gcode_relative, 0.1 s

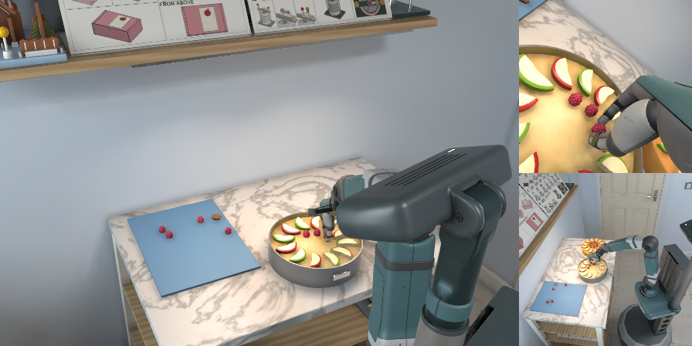R 439 -315 66, 1 -1 -100, 75 -66 1, 6, tips 15 30 124, 15 60 126, 7 44 72. Base. Camera -200 635 894, 59 -63 -50, -72 -69 1

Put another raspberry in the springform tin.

G91 G1 X0.1 Y0.0 Z-0.6 A0.0 B0.0 C0.0 S4.8
M100 (thumb) 0.0 -1.1 0.4
